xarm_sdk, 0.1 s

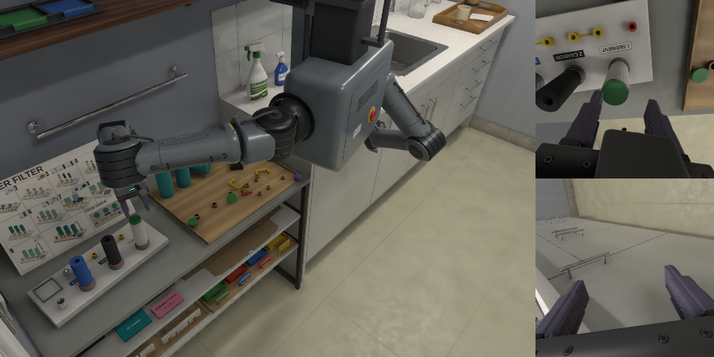R 19 -592 66, -4 -71 -70, -2 70 -71, 94. L 472 367 190, 1 0 -100, -44 -90 0, 54. Base. Camera -387 925 1118, 41 -64 -65, -84 -54 0
right.set_servo_cartesian([18.9, -591.8, 65.7, -134.4, -2.4, 178.9])
right.set_gripper_position(850)
left.set_servo_cartesian([472.0, 367.5, 190.3, -179.8, -0.4, -26.1])
left.set_gripper_position(485)
base.move(0.0, 0.0, 0.0)

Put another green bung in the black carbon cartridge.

right.set_servo_cartesian([18.5, -593.0, 66.1, -134.4, -2.4, 178.9])
left.set_servo_cartesian([456.5, 324.9, 184.3, -179.9, -0.3, -26.1])
base.move(0.1, 0.0, 0.0)
